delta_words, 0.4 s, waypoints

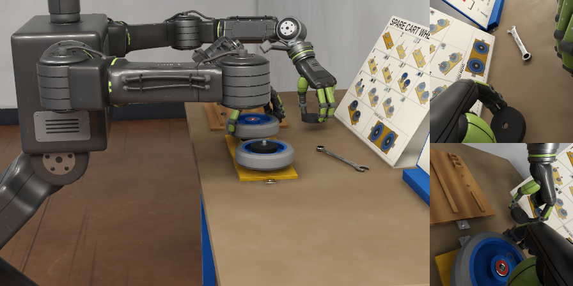R 84 463 1576, 3 99 11, 74 -10 67, 96, tips 16 -23 117, 22 111 122, 4 109 125, -12 104 122, -28 100 105. L 238 473 1681, 0 100 -1, -58 0 82, 51, tips 15 -14 125, 24 -80 125, 6 -80 125, -10 -43 56, -22 -42 51. Base. Camera 508, -1 31 95, 100 2 0

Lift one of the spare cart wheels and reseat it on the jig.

R right 1 up 4 tipaway 1 tipleft 1t496512504i498474506m501486502r501494501 L right 0 close 15t501487499i499506499m500506499r500500500l501500500 B500500500
